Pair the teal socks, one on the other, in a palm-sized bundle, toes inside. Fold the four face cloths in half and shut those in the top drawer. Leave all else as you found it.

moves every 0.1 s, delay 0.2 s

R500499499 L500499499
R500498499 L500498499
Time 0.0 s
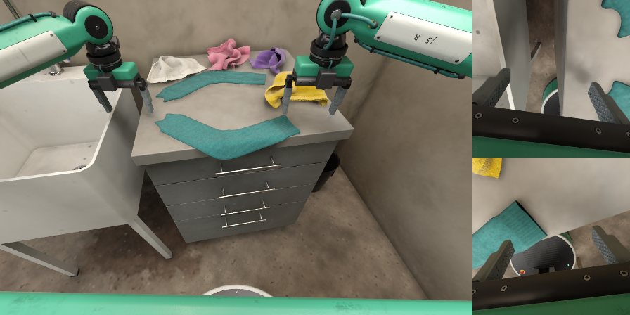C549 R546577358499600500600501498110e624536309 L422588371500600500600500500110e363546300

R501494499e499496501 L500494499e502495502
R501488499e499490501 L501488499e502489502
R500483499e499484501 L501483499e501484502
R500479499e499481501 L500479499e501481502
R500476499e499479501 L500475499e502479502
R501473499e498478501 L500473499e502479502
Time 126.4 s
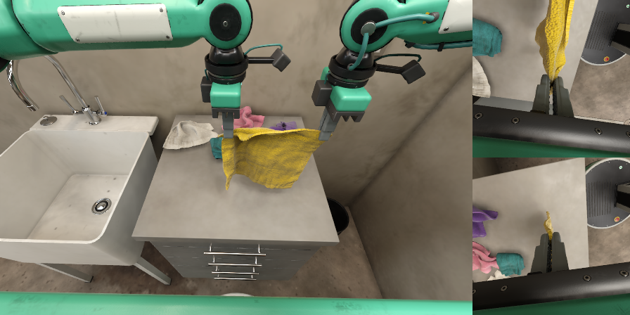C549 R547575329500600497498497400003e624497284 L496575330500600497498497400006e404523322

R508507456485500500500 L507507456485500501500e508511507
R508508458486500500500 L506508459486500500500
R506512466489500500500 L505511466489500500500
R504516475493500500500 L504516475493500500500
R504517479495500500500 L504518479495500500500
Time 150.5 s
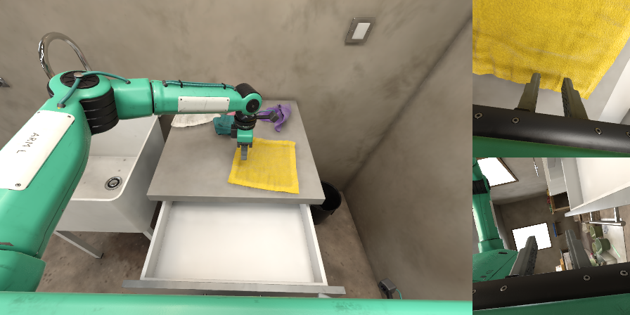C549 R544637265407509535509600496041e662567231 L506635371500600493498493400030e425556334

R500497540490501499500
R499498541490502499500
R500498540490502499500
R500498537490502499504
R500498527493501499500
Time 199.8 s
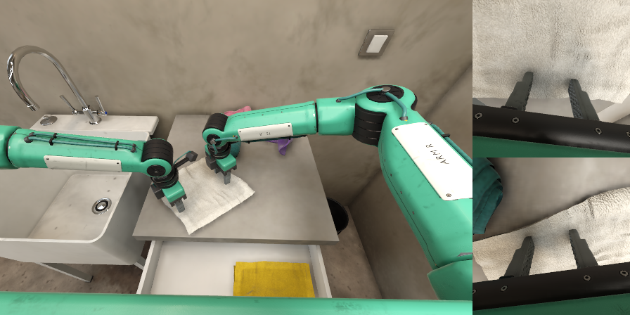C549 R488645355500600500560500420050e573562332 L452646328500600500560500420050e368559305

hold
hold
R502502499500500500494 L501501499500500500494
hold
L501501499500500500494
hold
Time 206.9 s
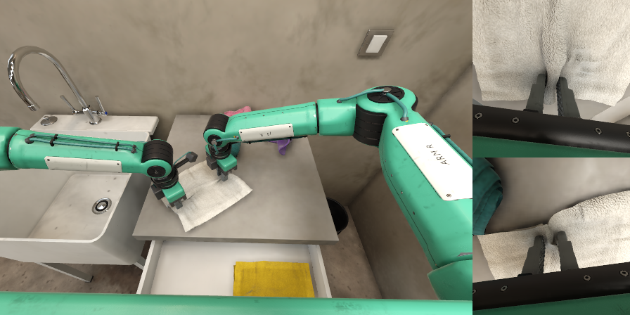C549 R488645356500600501560501420019e573562332 L452646329500600500560500420017e368560306

hold
R502503499500500500497
R502503499500500500495 L500502498499500500494
R502504499500500500500
L500503498500500500500
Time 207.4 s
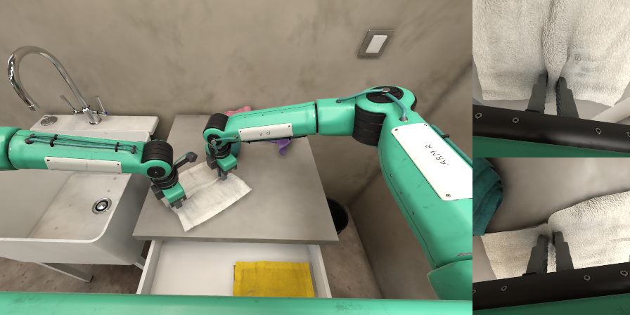C549 R488645356500600500560500420011e573563332 L452646329500600501561500420014e368560306

R502504500
hold
hold
hold
hold
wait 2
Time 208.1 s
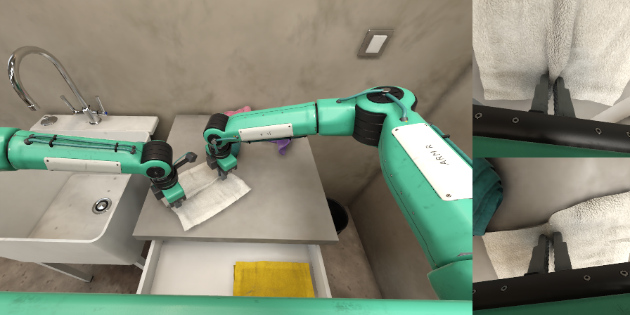C549 R488645356500600500560500420008e573563332 L452646329500600501560500420008e367560306

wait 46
R503496500 L499495498
R503488500 L499487498
R501483499 L501481499
R501480498 L502479498
R502480498500500500495 L501479498e500488499
R501480499 L501479499
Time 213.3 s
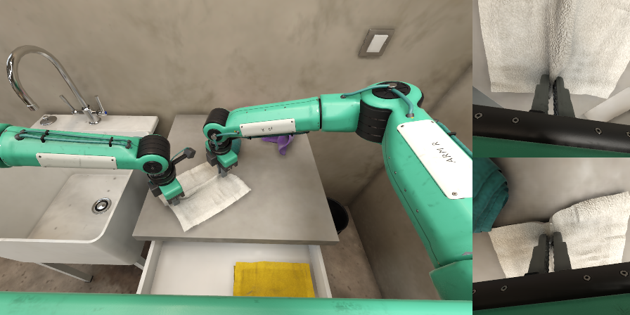C549 R488640355500600500560500420008e574560332 L452641328500600500561500420008e367558304

R501477499 L501476499
R501472500 L500472499
R501471499 L500471498
R501471499e501482499 L501471499
R501471499 L501471499
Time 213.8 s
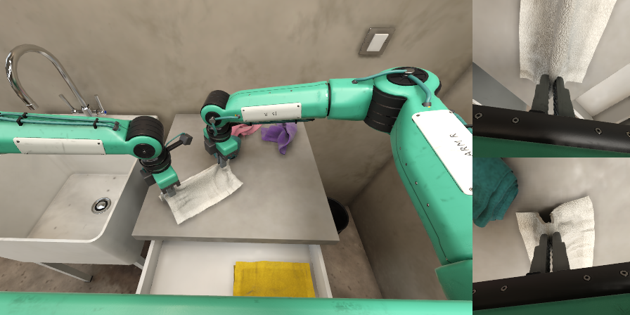C549 R488627355500600500560500420005e576553332 L452627328500600500561500420008e365550302

R501473499500501500500 L500473500500501501500
R502482496500506500500 L497482504500507501500
R503490494501512500500 L495490510500512500500
R504495492500515500500 L493495513500514500500
R504496492500515500500 L493496513500515500500
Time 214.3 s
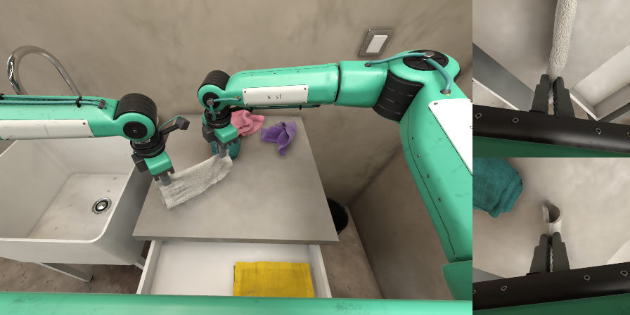C549 R488616355500600500558500418005e577546331 L451615329500600500557501418008e364545300

R504496492500515500500 L493496512500515500500
R504496490500515500500 L493496510500514500500e499497498
R503497480500515500500 L495497502500514500500
R503499470500515500500 L498498493500515500500
R503499464500515500500 L499499487501515500500
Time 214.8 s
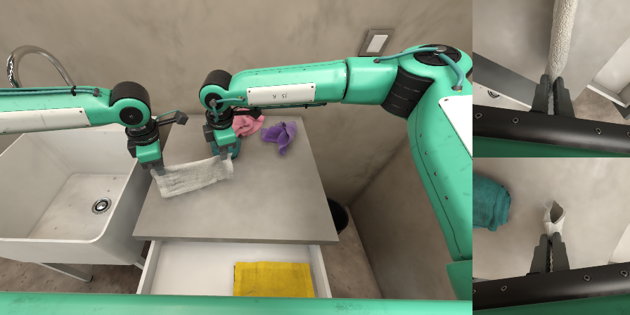C549 R490613350500600500530500405005e579543330 L446613336500600500531500405007e363545298

R502499463500515500500 L499499487501514500495
R502499464500515500500 L499500487500514501500
R502500467500514500500 L499500489500514501500
R502500480499509500500e500497500 L500499493500509500500
Re499498500 L500499497
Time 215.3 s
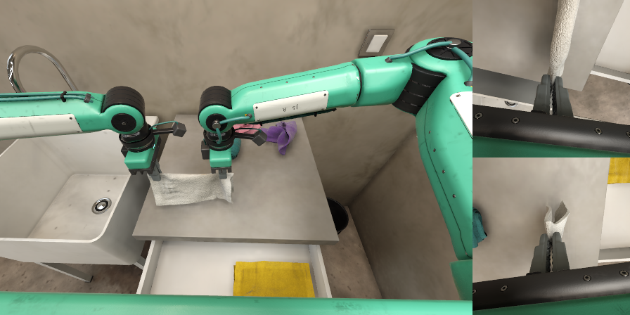C549 R491613332500600501503501400005e581541330 L445613330500600500504500400005e360545296

hold
R501500499
hold
R502499498
hold
